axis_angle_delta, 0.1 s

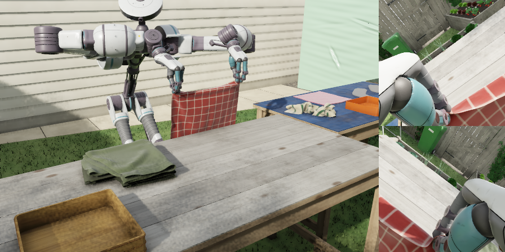R 718 -97 1040, 14 2 -99, 98 14 14, 0, tips 21 40 152, 29 55 152, 7 52 150. L 722 250 1046, 13 -2 -99, -99 10 -13, 0, tips 19 -41 153, 29 -54 152, 7 -56 153. Base. Camera 2004 -803 1383, -81 48 -33, 52 86 -2

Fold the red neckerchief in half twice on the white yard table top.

right position: 2.3 0.0 -1.8; rotation: 0.29 -0.96 0.04 0.3; thumb: 0.4 2.6 -1.0; index: 0.0 -1.3 -0.7; middle: 0.0 -0.1 -0.1
left position: 2.3 0.0 -1.7; rotation: 0.07 -0.99 0.15 0.2; thumb: 0.6 -3.1 -1.2; index: 0.0 1.3 -0.6; middle: -0.1 0.6 -0.3
